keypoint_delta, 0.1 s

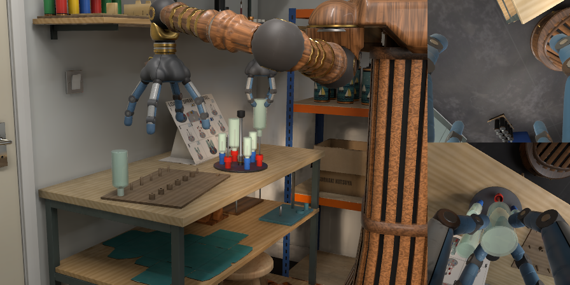R 192 260 2308, 0 100 0, -74 0 -67, 50, tips 0 -34 179, 35 0 179, 1 35 179, -35 0 178. L -127 221 1492, 0 100 0, 27 0 96, 195, tips 0 110 179, 110 0 179, 0 -110 179, -110 0 179. Base. Camera 1357, 0 18 98, 100 0 0

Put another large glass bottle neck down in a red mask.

R501527499489499491511499511t500511496i484499493m501485494r514499494 B500500500
